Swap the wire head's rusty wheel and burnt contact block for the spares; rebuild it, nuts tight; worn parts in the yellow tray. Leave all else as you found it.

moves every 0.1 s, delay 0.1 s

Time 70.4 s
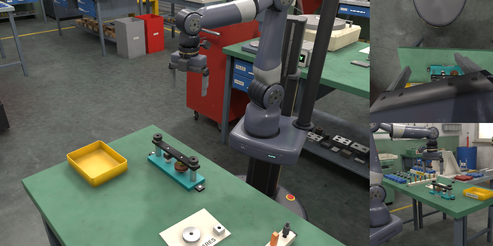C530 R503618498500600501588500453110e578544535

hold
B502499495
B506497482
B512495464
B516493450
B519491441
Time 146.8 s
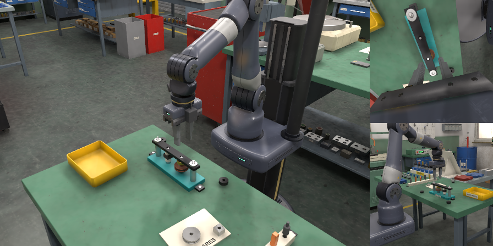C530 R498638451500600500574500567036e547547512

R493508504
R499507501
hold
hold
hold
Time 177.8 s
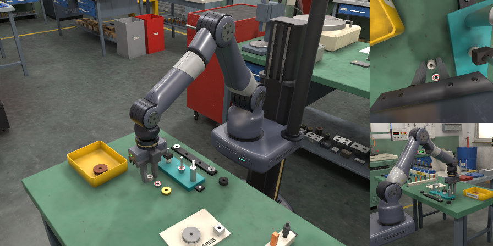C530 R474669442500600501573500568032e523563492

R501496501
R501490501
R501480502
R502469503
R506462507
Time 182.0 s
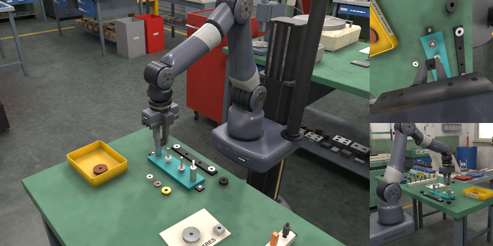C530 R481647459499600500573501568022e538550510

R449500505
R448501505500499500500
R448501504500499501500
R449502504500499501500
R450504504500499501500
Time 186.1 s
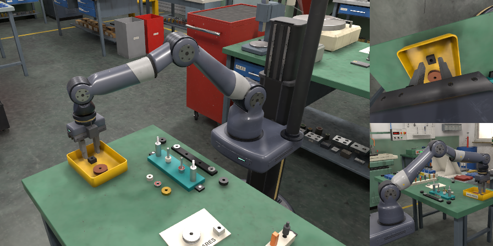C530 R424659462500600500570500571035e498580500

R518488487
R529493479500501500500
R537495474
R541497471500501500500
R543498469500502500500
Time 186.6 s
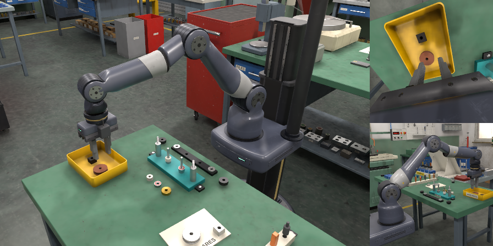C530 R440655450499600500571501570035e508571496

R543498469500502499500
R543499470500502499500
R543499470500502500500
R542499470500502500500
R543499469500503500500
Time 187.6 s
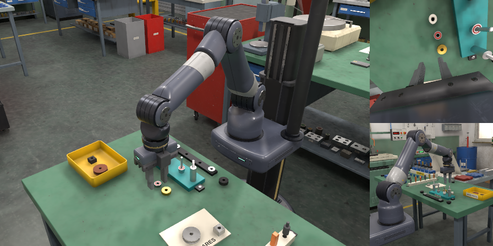C530 R485654418499600500577500564035e529565484

R542500470500502500500
R541500470500502500500
R542500470500502499500
R542502470500502499500
R542503470
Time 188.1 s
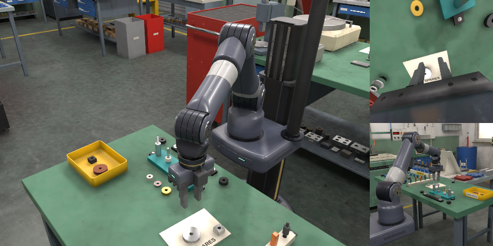C530 R510655399500600501580500561035e540568474

R538505473499501500500
R529508480
R517509488
R508509495
R501507500
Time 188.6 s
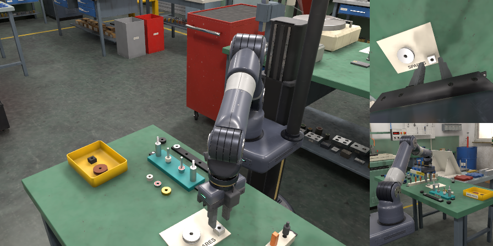C530 R524659390499600500580500560035e545572468

hold
hold
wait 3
R499499502
hold
hold
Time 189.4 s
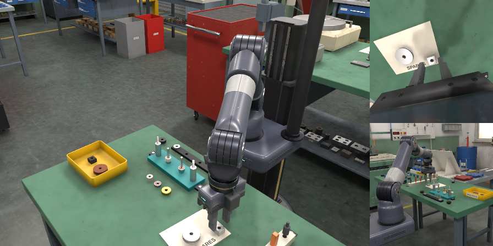C530 R524661390500600500580500560035e545573467

hold
R501504501500499500500
R501508501500497500500
R501512501
R500512501
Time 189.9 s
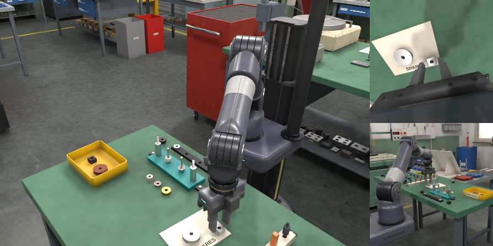C530 R524663390500600500579500562035e544574466

R500509501
R500505501
hold
hold
R500499502500500500466
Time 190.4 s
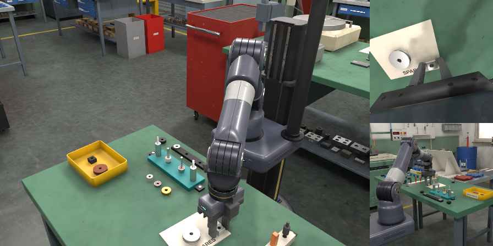C530 R524667390500600500578500562035e544575465

hold
R500499501
hold
hold
hold
R500492502
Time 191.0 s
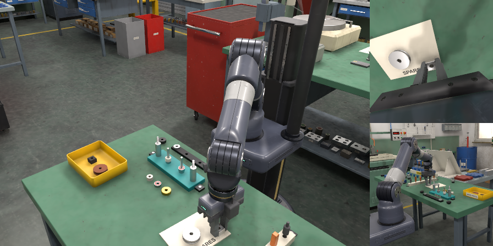C530 R524667390500600500578500562022e544575465

R499483503
R495471511500499500500
R491463520
R485463532500499500500
R480470541
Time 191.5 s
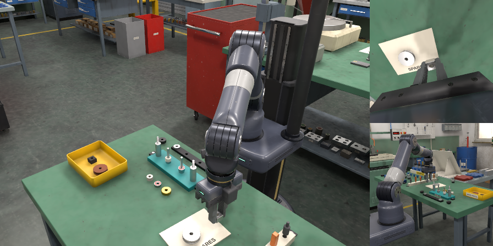C530 R521654396500600500578500563022e544566475

R477478547500499500500
R477485547500498500500
R475488550500498500500
R475491550
R475494550500499500500
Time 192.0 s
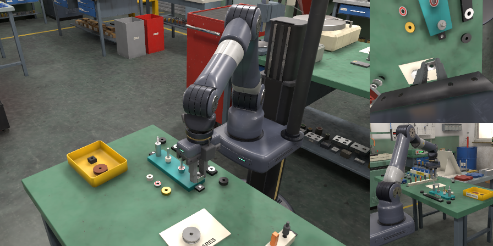C530 R509645418500600500576500565022e543556490

R475497551501498500500
R475498550
R474500550500499501500
R476503548500499501500
R479506543
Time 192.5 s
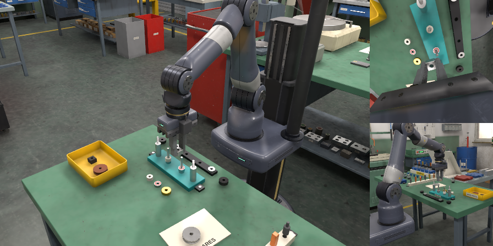C530 R495644445500600500574500567022e543550506

R486509528501499500500
R492510516
R497506506
hold
hold
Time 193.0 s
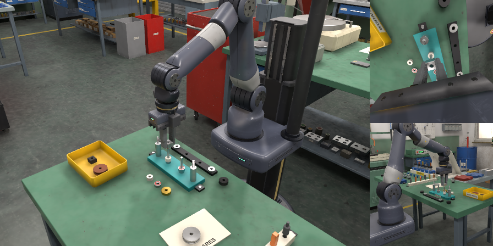C530 R488648459500600500574500568022e541549511

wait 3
R501500500
hold
R500500500
hold
hold
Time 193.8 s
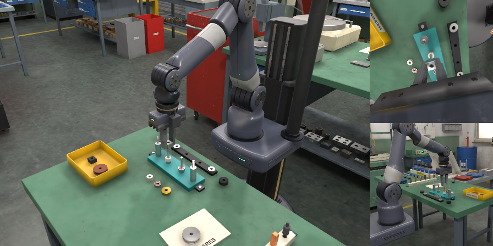C530 R488648459500600500574500568022e541549511

hold
R500501501
R500503501
R500504501
R500505501
R500505501
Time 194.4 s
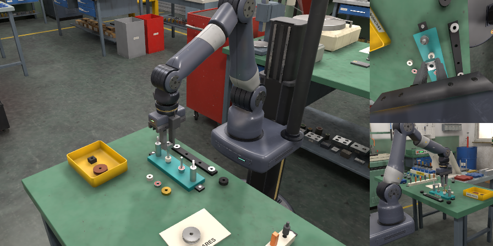C530 R488649459500600500574500568022e541549510

R500504500
R500504500
R500505500
R500505500
R500504500
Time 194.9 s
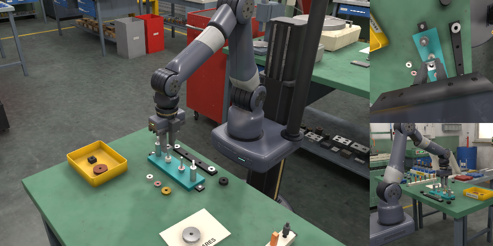C530 R488652459500600501574500568022e540550509

R500504500
R500505500
R500505500
R500504500
R500504500
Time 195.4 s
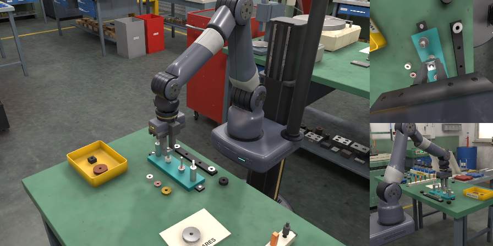C530 R488655459500600501574500568022e539550508

R500505500
R500505500
R500505500
R500504500
R500504500
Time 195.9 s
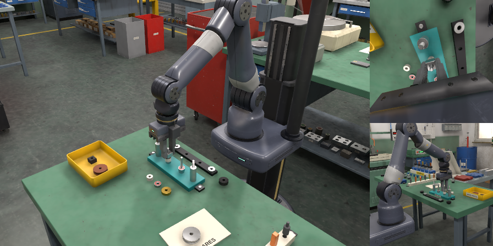C530 R488658459500600501574500568022e537551507

hold
R500501500
hold
hold
R500500500499500500513
hold
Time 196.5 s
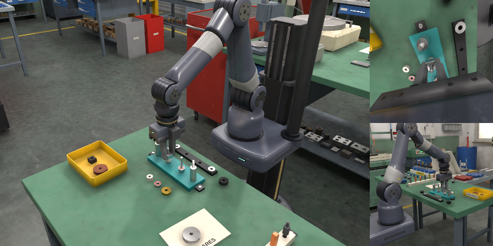C530 R488659459500600500574500568022e537551507

hold
hold
R501496501
R501489501
R499480500
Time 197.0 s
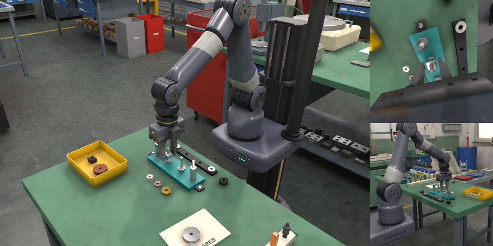C530 R488659458500600500574500568035e537551507

R498473498500500500497
R494476494
R489487487
R482496479
R477499473
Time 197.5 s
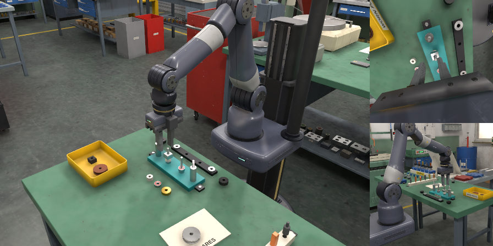C530 R484648454500600500574500568032e537551506

R477504473
R482511479
R488520487
R494529494
R498530497
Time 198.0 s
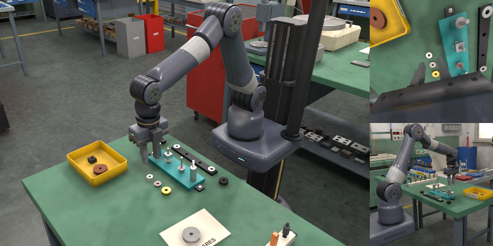C530 R475653443500600500574500568032e529558498

R500521500
R500510501
R500503501
hold
hold
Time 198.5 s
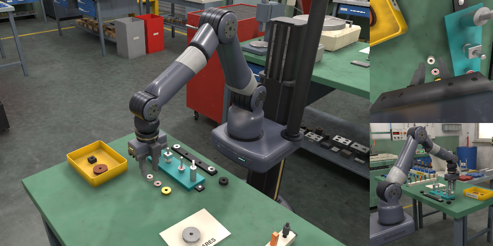C530 R474663442500600500574500568032e525561494

R500499501
R500501501
R500505500
R500509500
R500511500
R500509501
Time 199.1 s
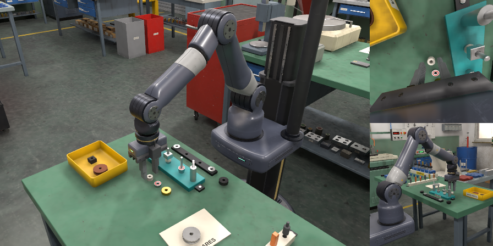C530 R474666442500600500574500568032e524562493

R500506501
R500503501
hold
hold
R500499501500500500469
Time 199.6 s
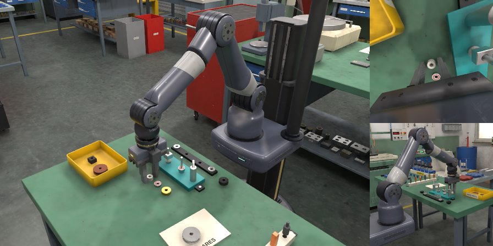C530 R474668442500600500574500568032e524562492

hold
hold
hold
hold
hold
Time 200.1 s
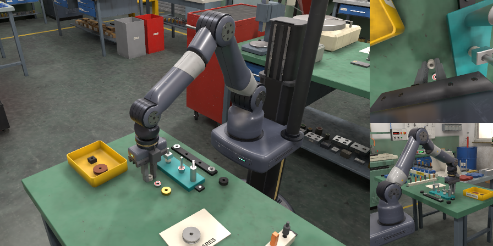C530 R474668442500600500574500568018e524562492

R501493501
R501485501
R503472503
R506461507
R513458516
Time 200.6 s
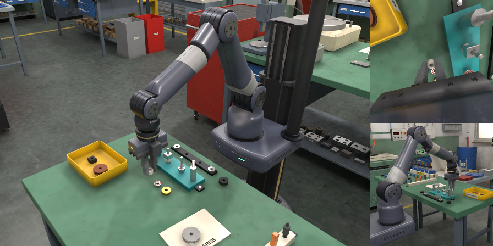C530 R475660442500600500574500568018e526560495

R520463524
R525476531
R526490532
R520500524
R511505513
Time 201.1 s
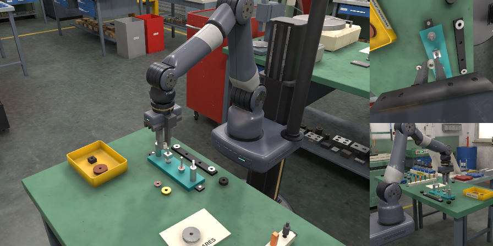C530 R487647457499600499574501568018e541549510

R504505505
R501502502
hold
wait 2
R500501500
R500503500
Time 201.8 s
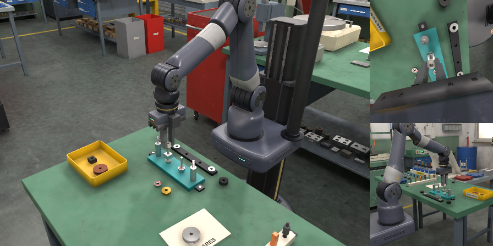C530 R488648459500600500574500568018e541549511

R500505501
R500505501
R500505501
R500505500
R500506500
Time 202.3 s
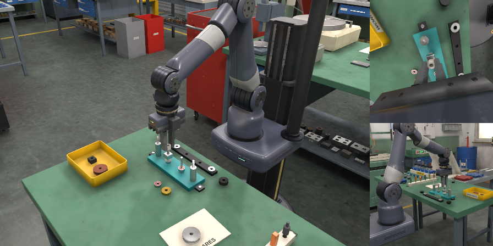C530 R488650459500600500574500568018e540549510

R500505501
R500505501
R500505500
R500505500
R500505500
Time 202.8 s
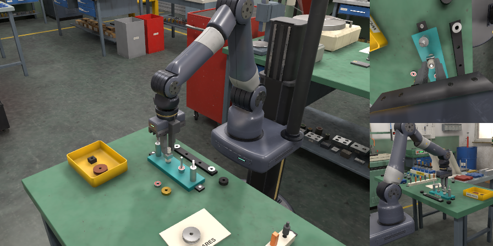C530 R488654459500600500574500568018e539550509

hold
hold
hold
R500500501500500500514
hold
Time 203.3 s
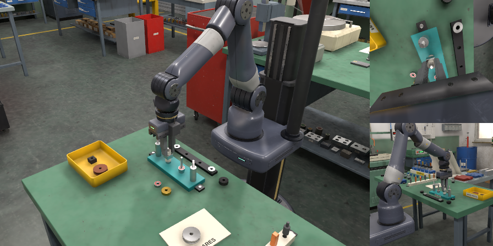C530 R488655459500600500574500568018e539550508

hold
hold
R501496500
R501490500
R501485496500500500526
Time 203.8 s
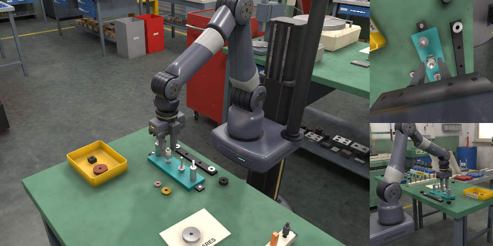C530 R488653458500600500574500568032e539550509

R503482488
R506485476
R509491463
R511496453
R512499450
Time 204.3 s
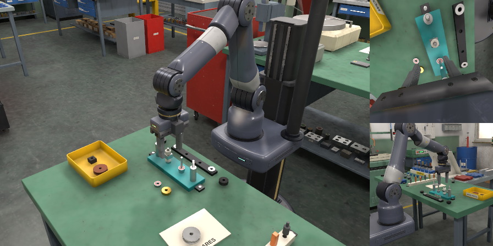C530 R491647445500600500574500568058e540551505

R512500450
R512500451
R512499450
R512500451
R512502451
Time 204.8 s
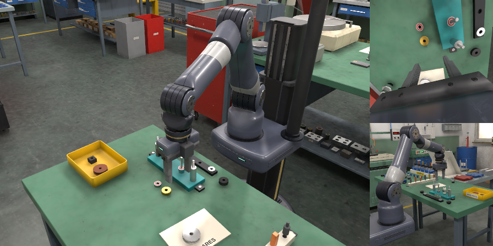C530 R499647415500600501574500568058e537561485

R512504451
R511508452
R511513454
R509520462
R506525475
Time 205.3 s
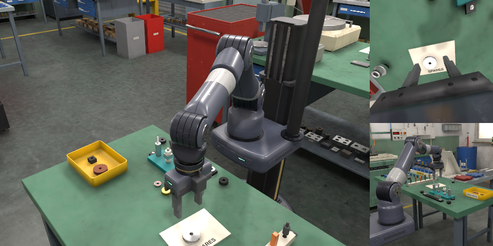C530 R505653391500600501574500568058e536574469

R503523487
R501517496
R500509501
hold
hold
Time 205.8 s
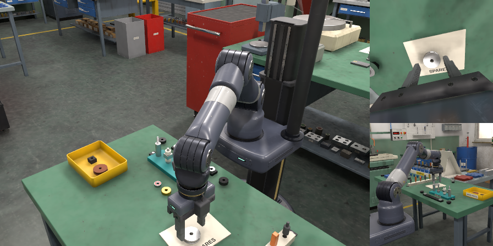C530 R506662385500600500574500568058e535582462

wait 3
R500498502
hold
hold
R500499502
hold
hold
R500503501
R501507501
